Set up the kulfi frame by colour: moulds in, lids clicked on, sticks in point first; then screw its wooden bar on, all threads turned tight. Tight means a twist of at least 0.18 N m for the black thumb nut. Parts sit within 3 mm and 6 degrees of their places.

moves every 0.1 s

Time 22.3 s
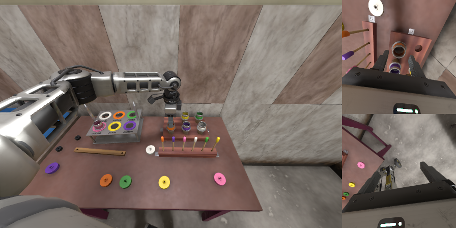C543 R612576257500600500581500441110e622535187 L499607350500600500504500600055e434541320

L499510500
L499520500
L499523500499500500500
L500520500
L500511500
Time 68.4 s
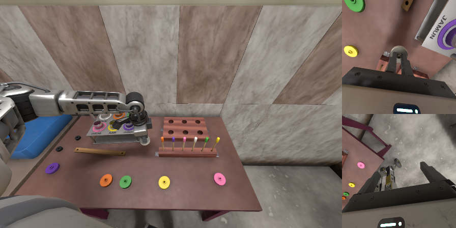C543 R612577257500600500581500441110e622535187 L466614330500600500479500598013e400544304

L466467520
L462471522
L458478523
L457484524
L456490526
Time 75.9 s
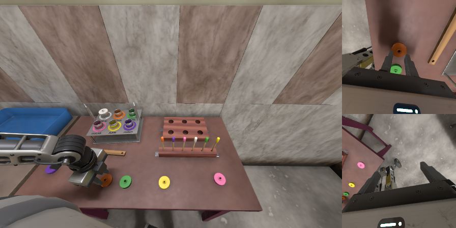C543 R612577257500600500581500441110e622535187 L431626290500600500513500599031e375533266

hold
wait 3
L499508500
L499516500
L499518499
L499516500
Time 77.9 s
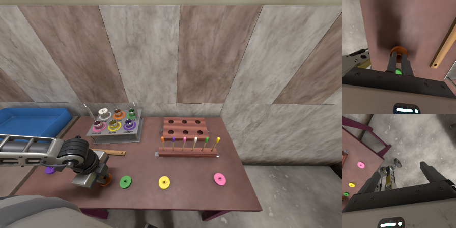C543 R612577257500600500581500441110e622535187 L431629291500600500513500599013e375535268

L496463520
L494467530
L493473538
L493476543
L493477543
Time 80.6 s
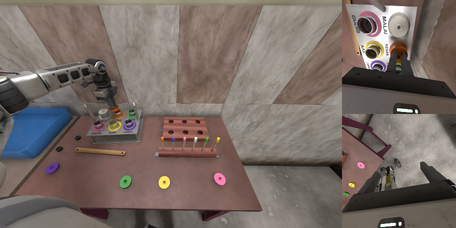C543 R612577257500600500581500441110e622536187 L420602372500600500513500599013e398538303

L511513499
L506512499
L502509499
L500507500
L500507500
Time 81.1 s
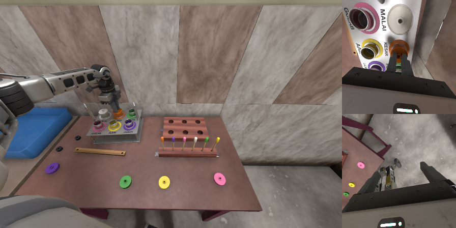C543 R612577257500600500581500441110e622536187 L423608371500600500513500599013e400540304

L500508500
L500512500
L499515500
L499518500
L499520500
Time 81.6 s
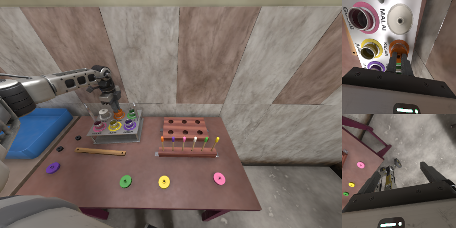C542 R612577257500600501581501441110e622536188 L422608372500600501513499599013e400541305

L499522500
L499523500
L499521500
L499512500
L499502499
L500498500
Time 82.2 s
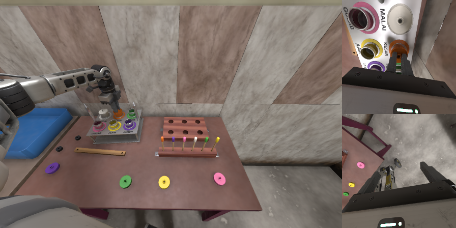C543 R612577257500600500581500441110e622536187 L423608372500600500513500599013e399541304

L500495500
hold
hold
L499499500
hold
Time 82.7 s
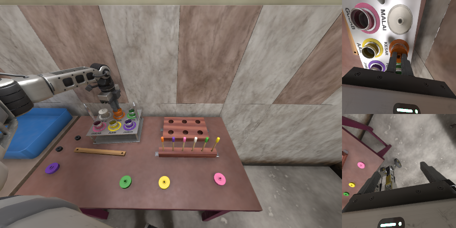C543 R612577257500600500581500441110e622536187 L423607371500600500513500599013e399540304

hold
hold
hold
L500504500
L500506500500500500514
L500505500
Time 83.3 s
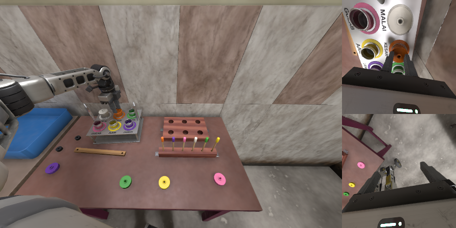C543 R612577257500600500581500441110e622536187 L423608371500600500513500599027e400541304

hold
hold
L500499500
L501490499
L501481496
L506480483
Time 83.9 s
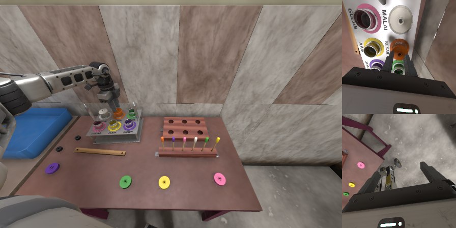C543 R612577257500600500581500441110e622536187 L423604370500600500513500599027e398539303

L511485469
L513498460
L515510457
L516517456
L515517456499500499503
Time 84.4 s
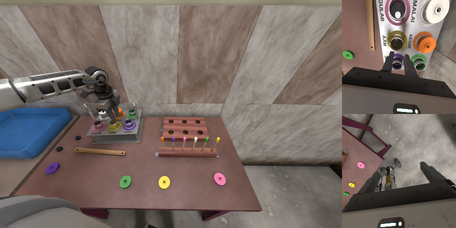C543 R612577257500600500581500441110e622536187 L430603352500600501513499599027e388538292

L515517455
L515517455
L515516456500500500500
L516516456
L516516456
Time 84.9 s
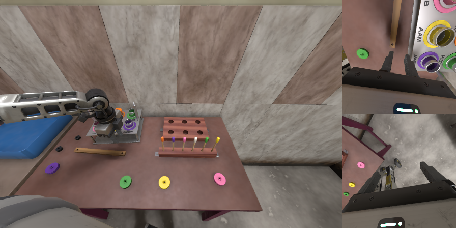C543 R612577257500600500581500441110e622536187 L439613325500600501513499599030e383539284

L515516456e498501496
L515516456e500501499
L515516456
L515516456
L515515458
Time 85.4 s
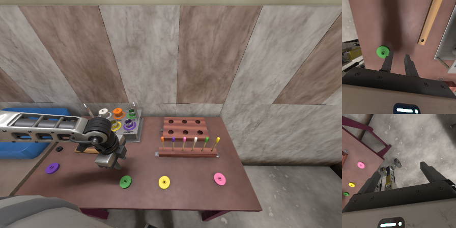C543 R612577257500600500581500441110e622536187 L447621303500600501513499599030e382541283

L512512466
L509509476
L505505488
L501502496
hold
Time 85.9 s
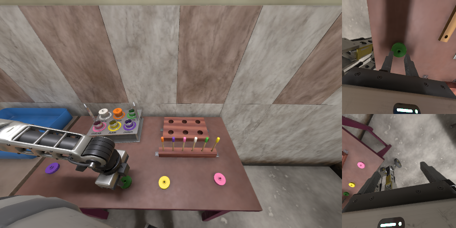C543 R612577257500600500581500441110e622536187 L452626289500600500513500599030e385545286

hold
hold
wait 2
L500508501
L500515501
L500518501
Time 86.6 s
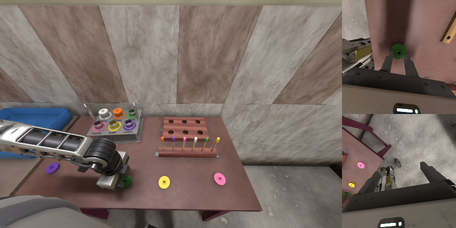C543 R612577257500600500581500441110e622536187 L452630289500600500513500599030e385547287

L500517500
L500510499
L500503500
hold
L500502500500500500476
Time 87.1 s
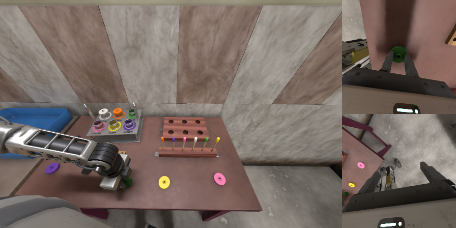C543 R612577257500600500581500441110e622536187 L452634289500600500513500599030e386548288

hold
hold
hold
hold
hold
L498493506
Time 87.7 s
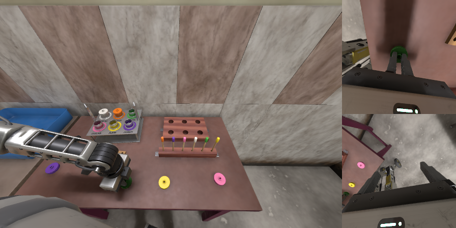C543 R612577257500600500581500441110e622536187 L452634289500600500513500599013e386549288

L496483515
L491477528
L487475539
L486474545
L486474546
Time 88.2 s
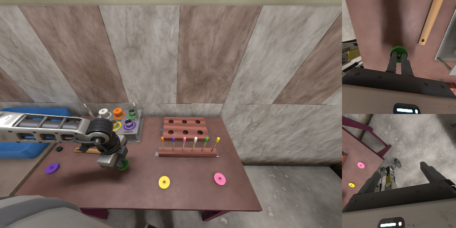C543 R612577257500600500581500441110e622536187 L446622306500600500513500599013e383541284

L486474545
L486475545
L486475545
L487476546
L488478548e510493517
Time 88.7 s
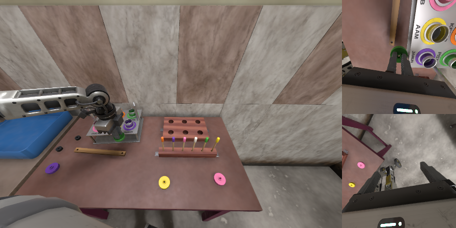C543 R612577257500600500581500441110e622536187 L439608331500600500513500599013e384538286

L490481549e514496520
L493484551e518499524
L496490551
L499494553
L501497552
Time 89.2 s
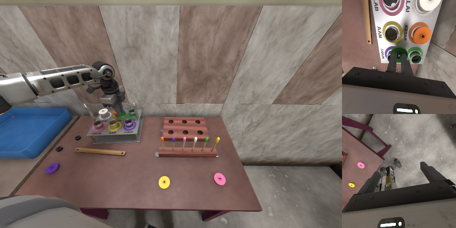C543 R612577257500600500581500441110e622536187 L435600359501600499513501599013e395537300

L502500543
L502502531
L501502517
hold
hold
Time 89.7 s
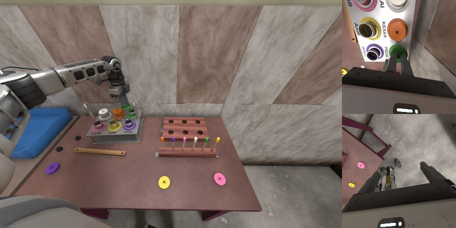C543 R612577257500600500581500441110e622536187 L436600374500600500513500599013e405538309

hold
L500501500
hold
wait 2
L508504498
L516508497
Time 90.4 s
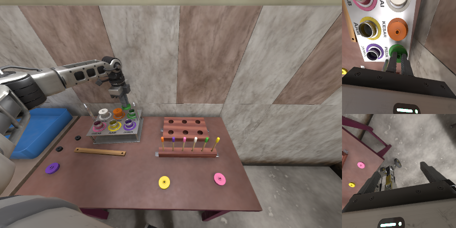C543 R612577257500600500581500441110e622536187 L437601373500600500513500599013e406539309

L516512497
L511513499
L506511500
L502509500
L500507500
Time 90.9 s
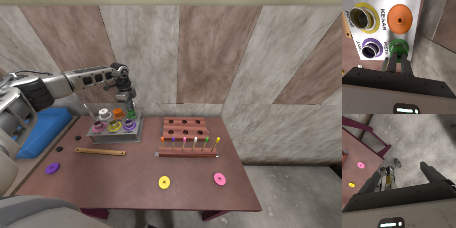C543 R612577257500600500581500441110e622536187 L443607373500600500513500599013e408541310

L500506500
L500508499
L500512499
L500514499
L500517499
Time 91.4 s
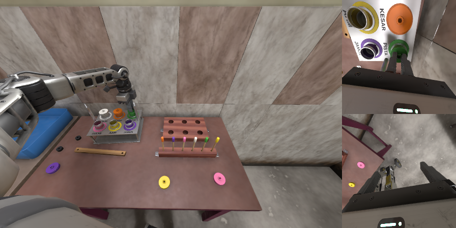C542 R612577257500600501581500441110e622536188 L442608374500600501513499599013e408542311

L500520499
L500522499
hold
L500520499
L500511499
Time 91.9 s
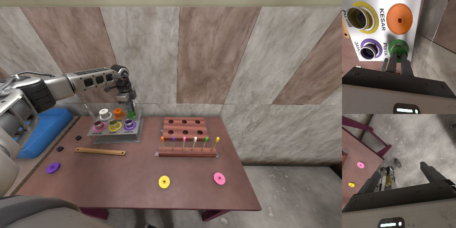C542 R612577257500600501581500441110e622536188 L442608374500600501513499599013e408542311

L500502499
L500497499
L500495499
L500495500
hold
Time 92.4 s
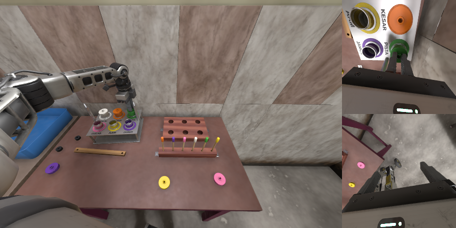C543 R612577257500600500581500441110e622536187 L442607373500600500513500599013e408541310

hold
hold
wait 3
L500503500
L500506500500500500515
hold
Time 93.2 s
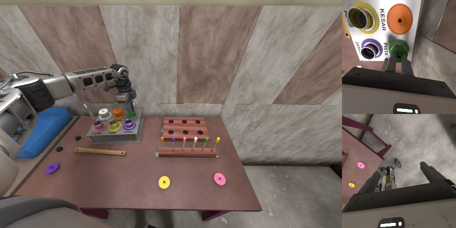C543 R612577257500600500581500441110e622536187 L442608373500600500513500599027e408542310

hold
hold
L500499500
L499489499
L497478496
L487477485
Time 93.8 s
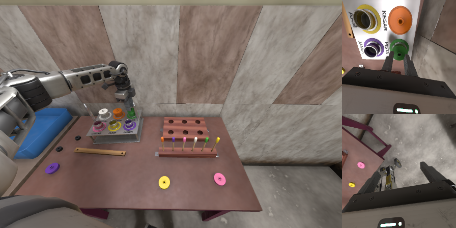C543 R612577257500600500581500441110e622536187 L442603372500600500513500599028e407540309

L476483472
L469494464e462491469
L468504462
L467510461
L466511461
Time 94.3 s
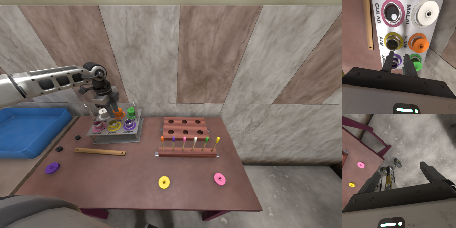C543 R612577257500600500581500441110e622536187 L426601353500600501513499599028e388536292

L465511461
L465511462
L464513464
L463514466499500500503
L462515467
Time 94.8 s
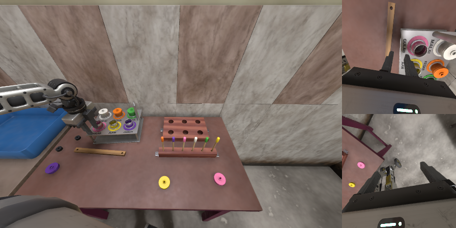C543 R612577257500600500581500441110e622536187 L408607334500600500513500599029e376533270

L461516469
L460517471
L460518472e495495471
L459518473
L459518473
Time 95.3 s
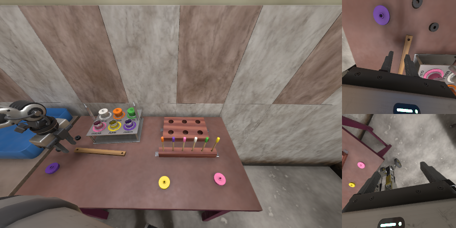C543 R612577257500600500581500441110e622536187 L384617316500600500513500599031e373530252

L459519473
L461518474
L468514479
L476510484
L487506492
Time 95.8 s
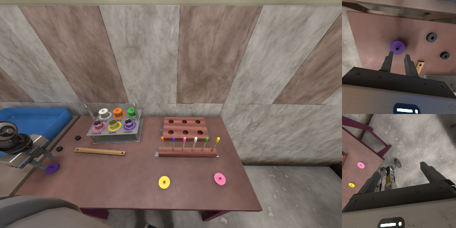C543 R612577257500600500581500441110e622536187 L365626303500600500513500599031e373527246

hold
hold
hold
hold
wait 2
L500508499
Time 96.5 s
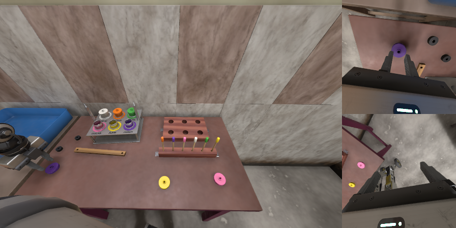C543 R612577257500600500581500441110e622536187 L364626303500600500513500599031e373527246

L501515499
L501518500e500506508
Re500498499 L500517500
L499510500e500503505
hold
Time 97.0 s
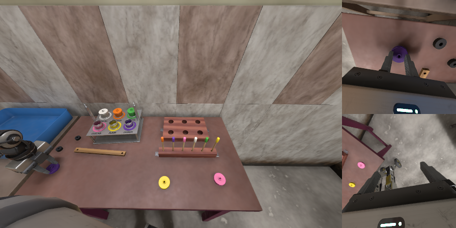C543 R612577257500600500581500441110e622536187 L364634302500600500513500599031e372529250

L500502500500500500476
hold
hold
hold
hold
hold
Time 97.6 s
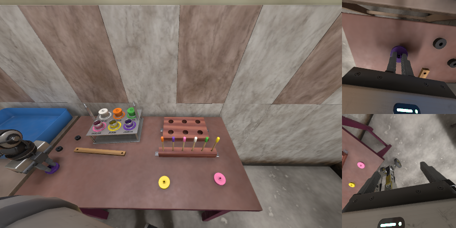C543 R612577257500600500581500441110e622536187 L364633302500600500513500599014e372530250

hold
hold
L500491501
L502479502
L511470507500499500500
L521466513500497500500
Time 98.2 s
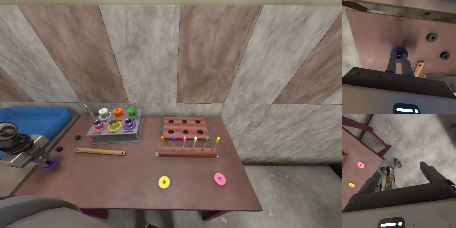C543 R612576257500600500581500441110e622536187 L368623305500600500512500599014e373527246

L531471519500496500500
L537479523500495500500e500503511
L539484526500495500500e500507518
L540485526500494500500e500508520
L540484526500494500500
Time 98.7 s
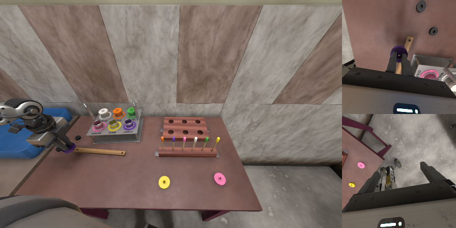C543 R612577257500600500581500441110e622536187 L388612318500600500502500600014e373529252

L540484526500495500500
L540485525500495499500
L540486525500494499500
L541487526500494500500
L541489526500495500500
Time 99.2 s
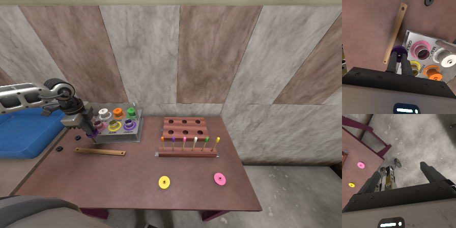C543 R612577257500600500581500441110e622536187 L409605331500600500492500600014e376533269

L541490526500495500500
L541491527501494500500
L541493527501494500500
L539495525500495500500
L532497520500496500500e520500529
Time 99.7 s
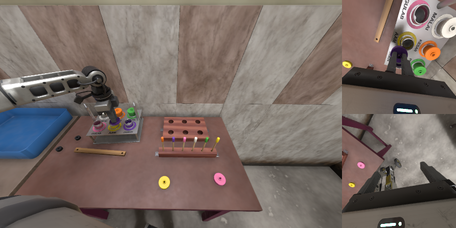C543 R612577257500600500581500441110e622536187 L433600347500600500481500598014e386537290

L523498515500497499500e515500519
L512498508e508500510
Le502500502
L500500500501500500500
hold
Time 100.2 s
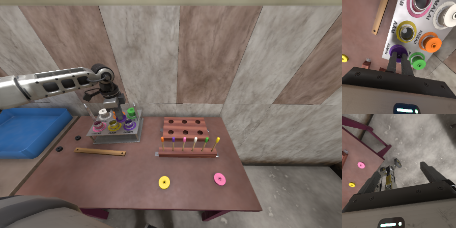C543 R612577257500600500581500441110e622536187 L438600350500600500479500598014e391537295

hold
hold
hold
L508504503
L516508505499499500500
L516512505
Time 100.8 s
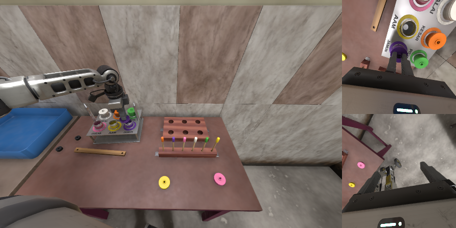C543 R612577257500600500581500441110e622536187 L442603351500600499478501598014e393538298

L511513503
L505511501
L501509500
L500507500
L500506500
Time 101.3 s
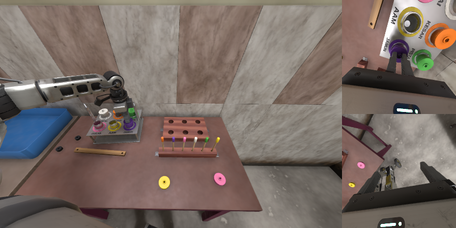C543 R612577257500600500581500441110e622536187 L444608352500600500478500598014e395540300

L500507500
L500511500
L500513500
L500515500
L500518500
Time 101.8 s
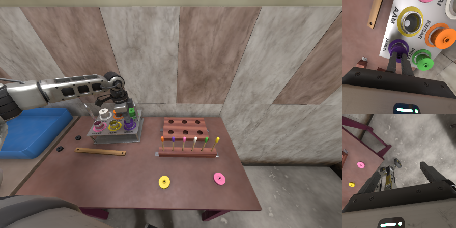C542 R612577257500600501581500441110e622536188 L444608353500600500478500598014e395541301

L500519500
hold
L500518500
L500510500
L500501500
L500497500
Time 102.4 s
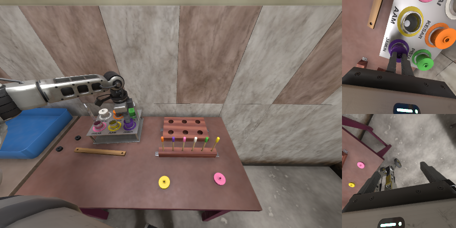C543 R612577257500600500581500441110e622536187 L444608352500600500478500598014e395541301

L500495500
L500495500
hold
hold
hold
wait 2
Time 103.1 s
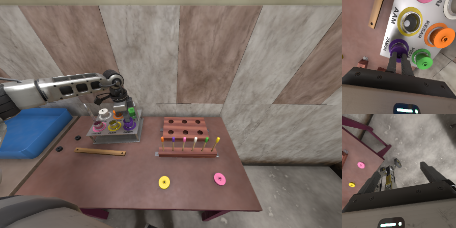C543 R612577257500600500581500441110e622536187 L444606352500600499478501598014e395540300

hold
L500503500
L500506500500500500514
hold
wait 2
L500499499
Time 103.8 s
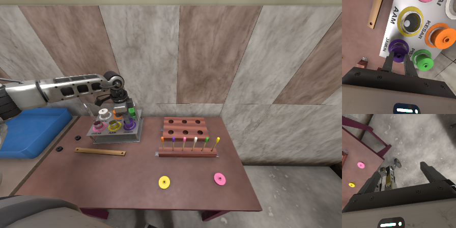C543 R612577257500600500581500441110e622536187 L444608352500600499478501598028e395541300

L500489499
L503479496500501500500
L512478484500502500500
L521484472500503500500
L527496465500504500500
